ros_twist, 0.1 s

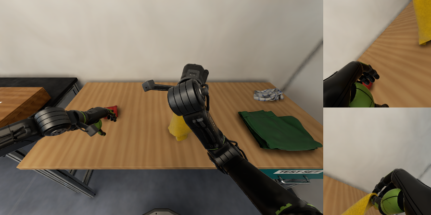R 504 -101 1151, 58 -20 -79, 75 -25 61, 0, tips 17 44 122, 20 58 125, 2 49 127, -13 47 122, -27 49 109. L 448 238 969, 16 -5 -99, -92 34 -17, 60, tips 15 -10 125, 21 -84 126, 4 -85 125, -12 -85 122, -27 -87 109. Base. Head 0 43. Camera 105 2 1404, 73 0 -68, 0 -100 0

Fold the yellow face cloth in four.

right_twist: {linear: {x: 0.083, y: 0.012, z: -0.087}, angular: {x: 0.08, y: 0.16, z: -0.04}}
right_gripper: {position: 0.000}
right_thumb: {thumb_x: 0.000, thumb_y: 0.000, thumb_z: 0.000}
right_index: {index_x: 0.000, index_y: 0.000, index_z: 0.000}
right_middle: {middle_x: 0.000, middle_y: 0.000, middle_z: 0.000}
right_ring: {ring_x: 0.000, ring_y: 0.000, ring_z: 0.000}
right_little: {little_x: 0.000, little_y: 0.000, little_z: 0.000}
left_twist: {linear: {x: 0.000, y: 0.000, z: 0.000}, angular: {x: 0.00, y: 0.00, z: 0.00}}
left_gripper: {position: 0.059}
left_thumb: {thumb_x: 0.000, thumb_y: 0.000, thumb_z: 0.000}
left_index: {index_x: 0.000, index_y: 0.000, index_z: 0.000}
left_middle: {middle_x: 0.000, middle_y: 0.000, middle_z: 0.000}
left_ring: {ring_x: 0.000, ring_y: 0.000, ring_z: 0.000}
left_little: {little_x: 0.000, little_y: 0.000, little_z: 0.000}
cmd_vel: {linear: {x: 0.000, y: 0.000}, angular: {z: 0.00}}
head: {pan: 0.00, tilt: 0.00}
